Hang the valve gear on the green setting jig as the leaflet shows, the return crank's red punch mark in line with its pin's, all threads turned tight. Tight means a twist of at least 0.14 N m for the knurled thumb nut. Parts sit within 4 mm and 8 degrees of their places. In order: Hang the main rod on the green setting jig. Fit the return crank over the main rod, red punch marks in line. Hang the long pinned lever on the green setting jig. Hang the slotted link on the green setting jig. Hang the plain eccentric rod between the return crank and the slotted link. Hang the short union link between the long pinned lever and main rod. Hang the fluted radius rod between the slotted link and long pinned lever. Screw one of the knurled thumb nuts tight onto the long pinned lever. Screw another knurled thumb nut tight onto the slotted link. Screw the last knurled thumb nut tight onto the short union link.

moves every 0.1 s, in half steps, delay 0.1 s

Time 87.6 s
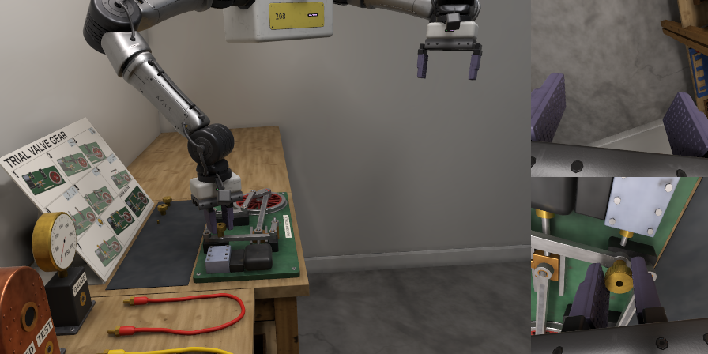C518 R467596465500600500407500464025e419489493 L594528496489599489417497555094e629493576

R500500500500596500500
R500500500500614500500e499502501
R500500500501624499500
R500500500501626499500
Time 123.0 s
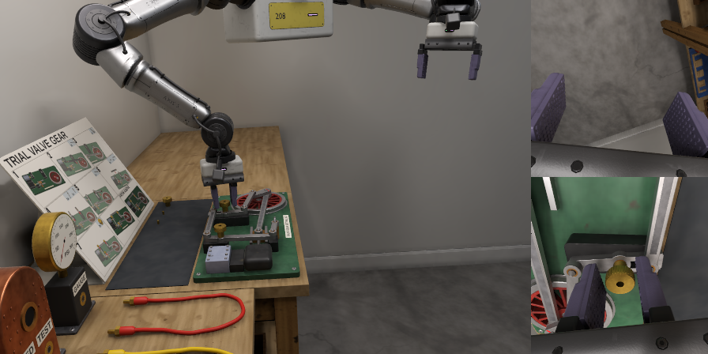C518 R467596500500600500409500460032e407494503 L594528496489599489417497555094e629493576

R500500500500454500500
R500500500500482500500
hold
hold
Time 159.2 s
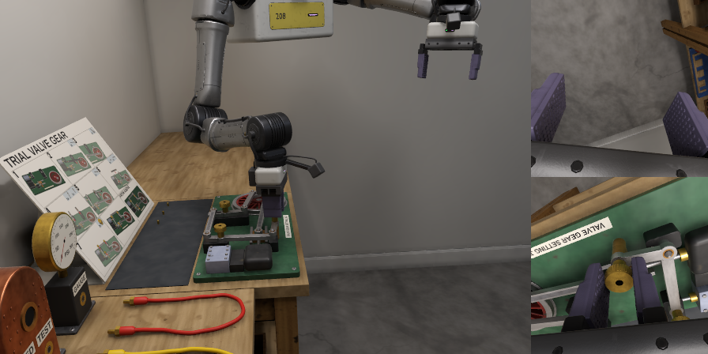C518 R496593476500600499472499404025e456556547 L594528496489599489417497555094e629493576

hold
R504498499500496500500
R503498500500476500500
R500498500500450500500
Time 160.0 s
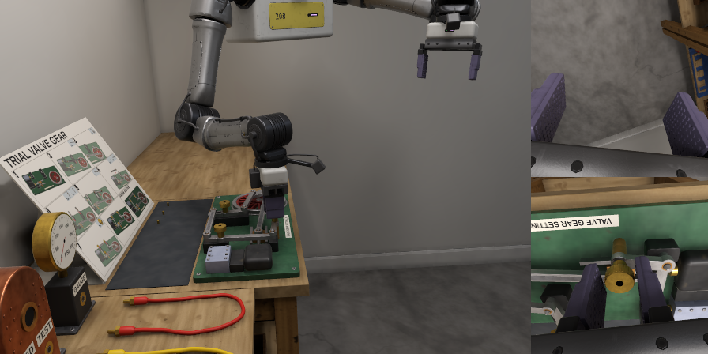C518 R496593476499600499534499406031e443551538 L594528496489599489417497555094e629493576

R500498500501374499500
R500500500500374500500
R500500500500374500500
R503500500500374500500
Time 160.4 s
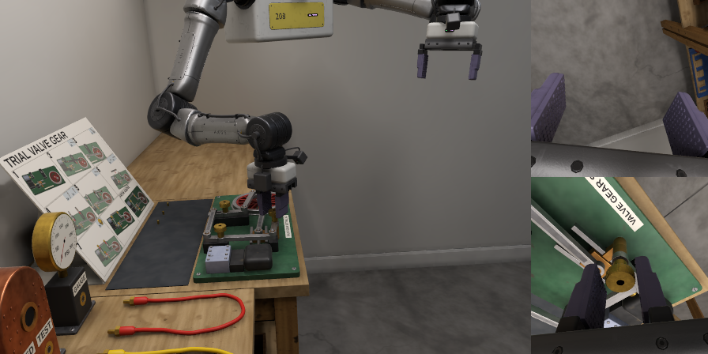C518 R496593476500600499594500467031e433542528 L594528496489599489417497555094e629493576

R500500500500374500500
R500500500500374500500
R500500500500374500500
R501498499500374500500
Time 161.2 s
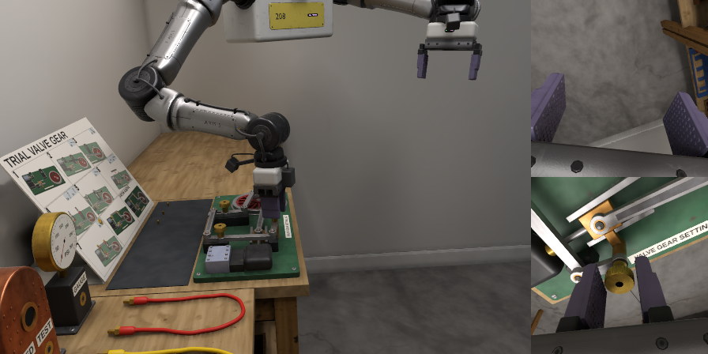C518 R496593476501600499511500599031e425526511 L594528496489599489417497555094e629493576

R500498500500374500500
R500500500500374500500
R500500500499374499500
R500500500497380500500
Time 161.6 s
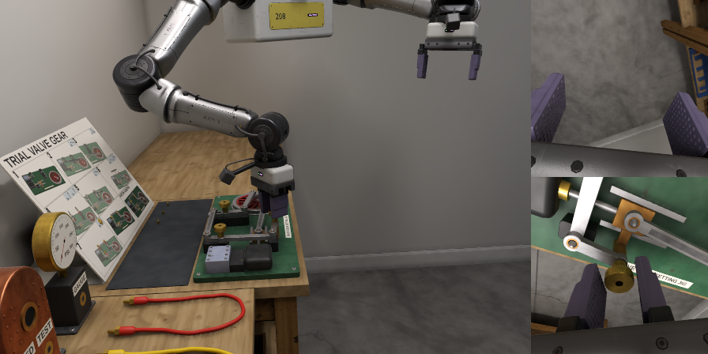C518 R496593476501600500430500571031e425520506 L594528496489599489417497555094e629493576

R500500500499400501500
R500500500500428500469
R500500500500462500500
R499500501500486500500
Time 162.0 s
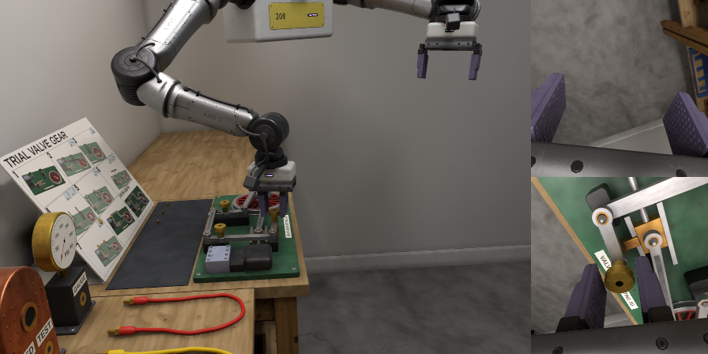C518 R496593476501600500401501515031e425517503 L594528496489599489417497555094e629493576

hold
R499500501
hold
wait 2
R499500501500524500500
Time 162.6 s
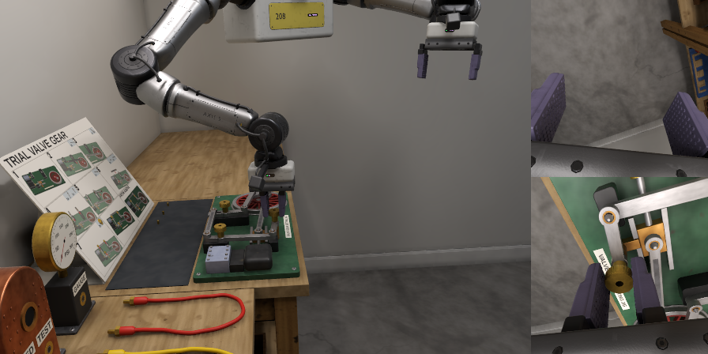C518 R496593476501600500401501513025e425517503 L594528496489599489417497555094e629493576

R499500501500552500500
R499500501503586500500
R499500501501612499500
R499500501501624499500
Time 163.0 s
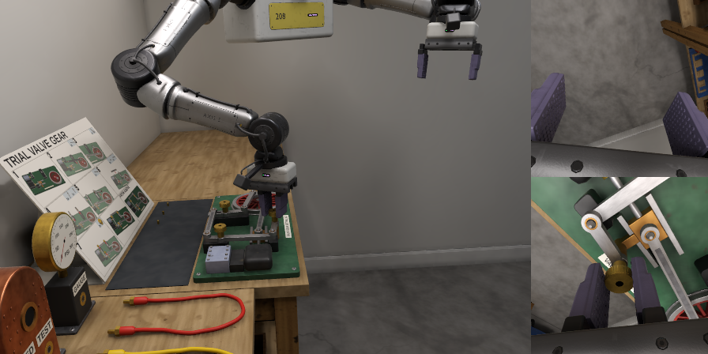C518 R496593476501600500422501562025e425519506 L594528496489599489417497555094e629493576

R500500500501626499500
R500500500501626499500
R500500500501626499500
R500500500501626499500
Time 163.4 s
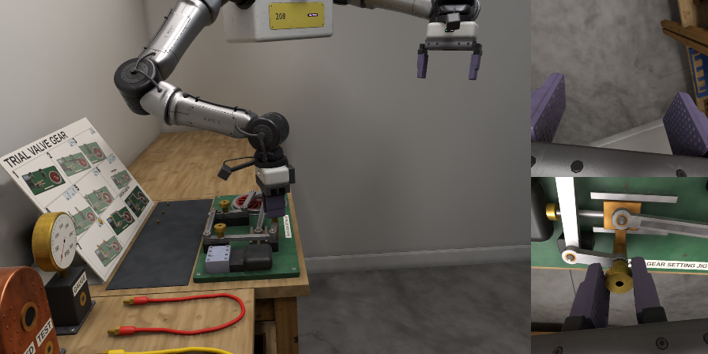C518 R496593476501600499499501600025e425525511 L594528496489599489417497555094e629493576

R500500500501626499500
R500500500501626499500
R500500500501626499500
R500500500501626499500
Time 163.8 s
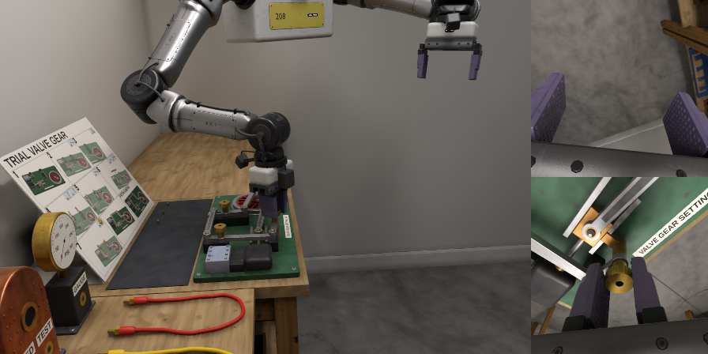C518 R496593476500600499577501563025e427532518 L594528496489599489417497555094e629493576

R500500500503626497500
R499500499503626497500e529546551
R499500499501626499500
R499500499500628497500
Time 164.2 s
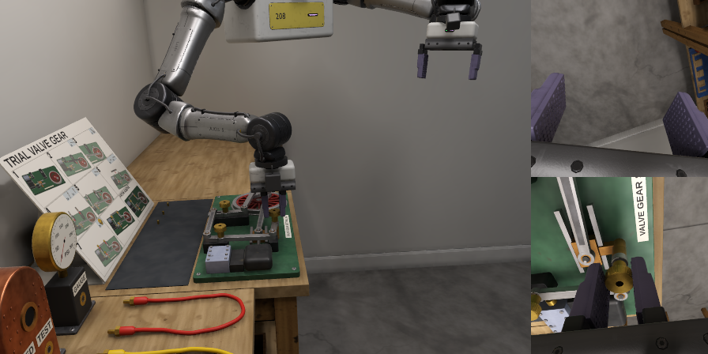C518 R496593476500600499598500479025e432541527 L594528496489599489417497555094e629493576

R499500499500626497500
R499500499500626500500
R499500499500626500500
R499500499501626499500e558536549
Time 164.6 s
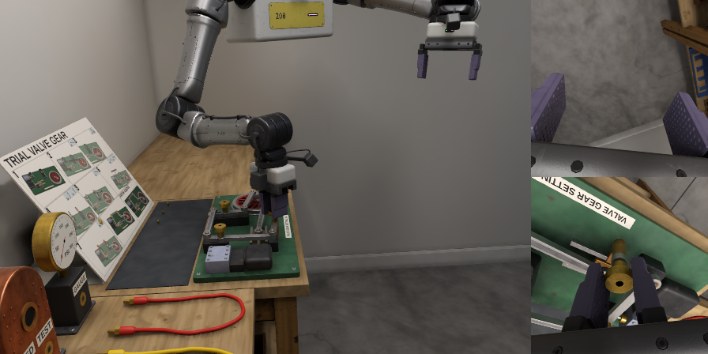C518 R496593476500600499545499411025e443550538 L594528496489599489417497555094e629493576

R497500500501622499500
R497500500500598500500
R497500500500572500510
R497500500500538500507
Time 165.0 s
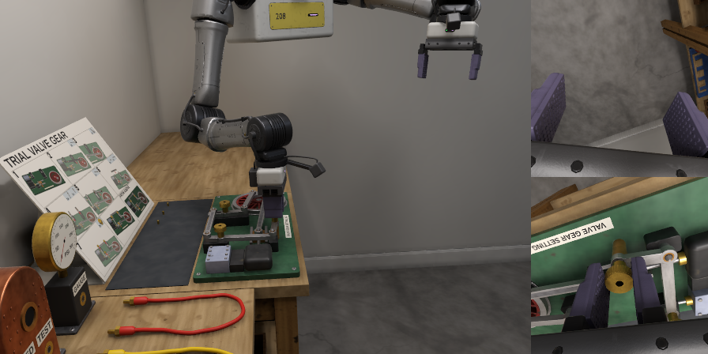C518 R496593476500600499476499403025e454555546 L594528496489599489417497555094e629493576

R497500500500514500500
hold
R503500500500494500500
R503500500500472500500
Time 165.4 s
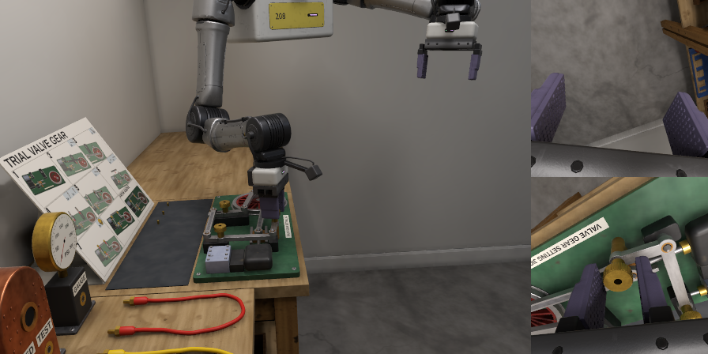C518 R496594476500600499470499404032e455556547 L594528496489599489417497555094e629493576

R501500499500442500500e460486475
R500500500500410500500
R499500499500388500500
R500500500500378500500
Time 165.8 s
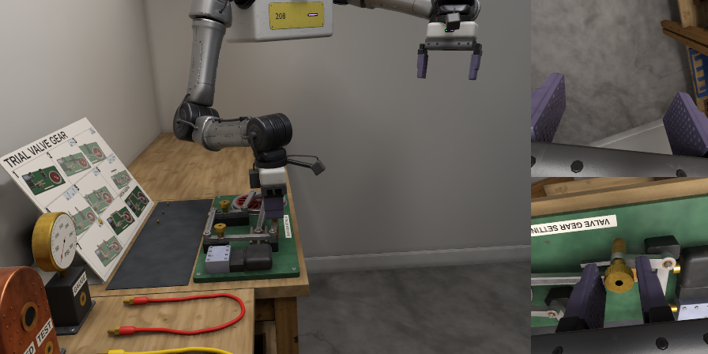C518 R496594476500600499527499404032e445552540 L594528496489599489417497555094e629493576

R500498500500374500500
R500498500499374499500e442456445
R500500500499374499500
R500500500500374500500
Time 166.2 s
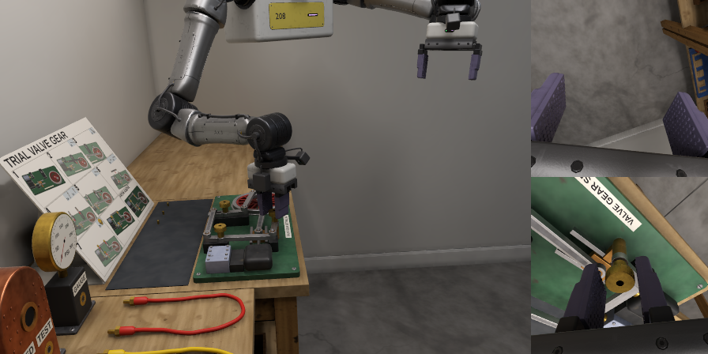C518 R496594476501600499592499461032e434543529 L594528496489599489417497555094e629493576

R501500499500374500500
R500500500500374500500
R500500500500374500500
R501500501500374500500
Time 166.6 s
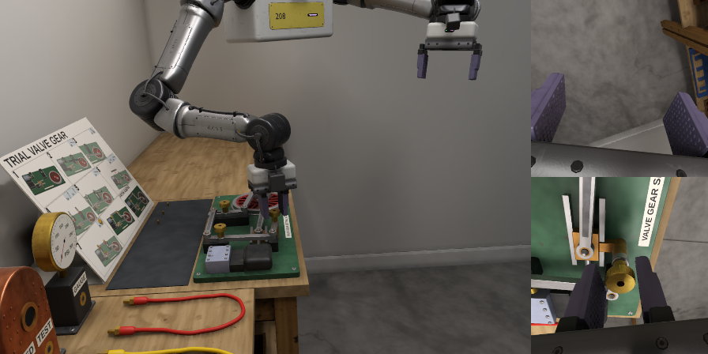C518 R496594476501600499588500547032e428534520 L594528496489599489417497555094e629493576

R500498500499376499500
R500498500499374499500
R500500500499374501500
R501500499499374501500
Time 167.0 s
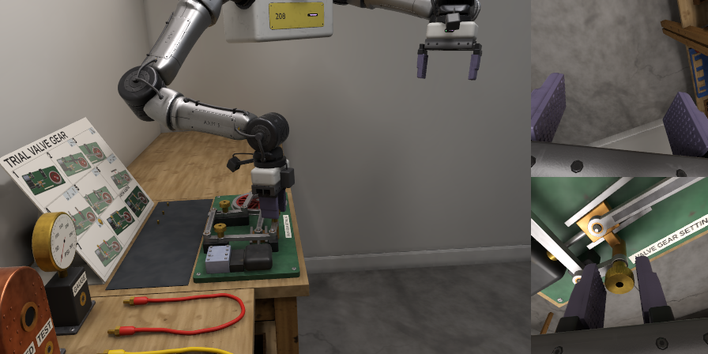C518 R496594476501600499519500598032e425527512 L594528496489599489417497555094e629493576

R500500500500374500500
R500500500500374500500
R500500500499374501500
R500498500499374501500
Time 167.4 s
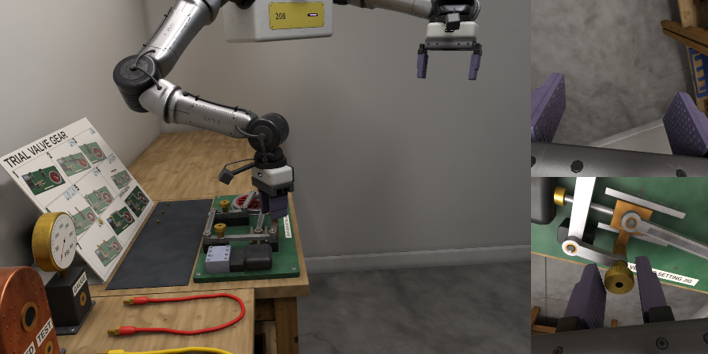C518 R496594476501600500435500576032e425521506 L594528496489599489417497555094e629493576

R500498500500374500500
R500500500500374500500
R500500500500378500500
R500500500500396500500
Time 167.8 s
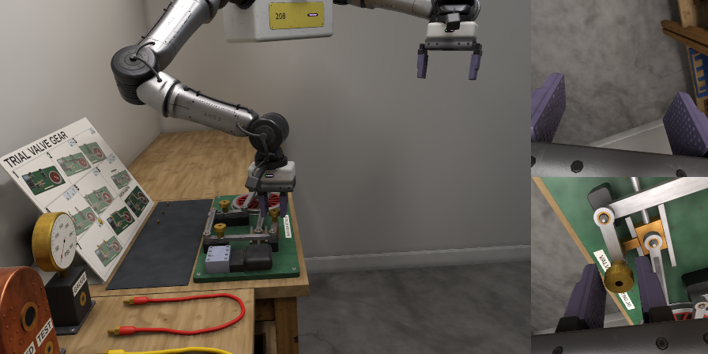C518 R496594476500600500400500499032e425516502 L594528496489599489417497555094e629493576

R500500500500420500469
R500500500500454500500
hold
hold
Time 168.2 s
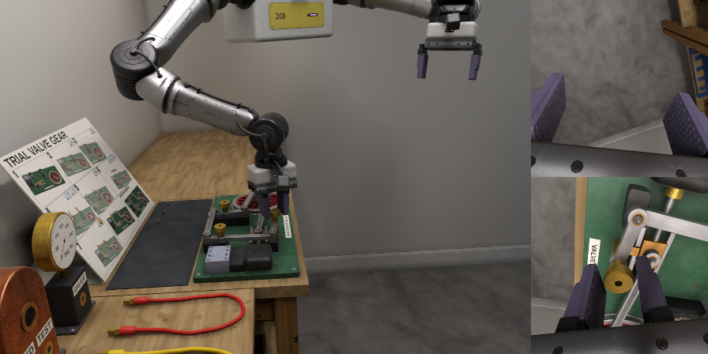C518 R496593476500600500408500461026e426514501 L594528496489599489417497555094e629493576

hold
hold
R500500500500504500500
R500500500500524500500
R500500500500550500500
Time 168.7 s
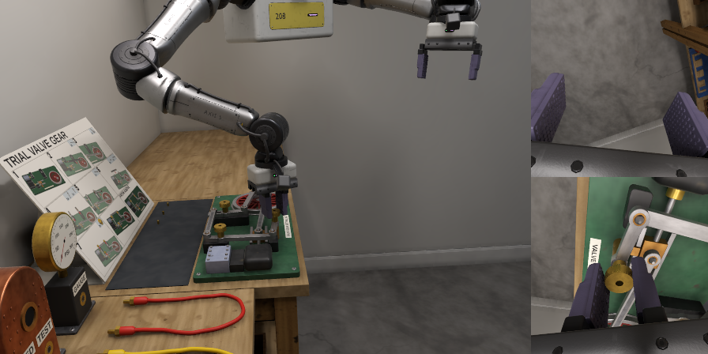C518 R496593476500600500407500464025e426514501 L594528496489599489417497555094e629493576

R500500500500584500500
R500500500500610500500
R500500500501622499500
R500500500501626499500
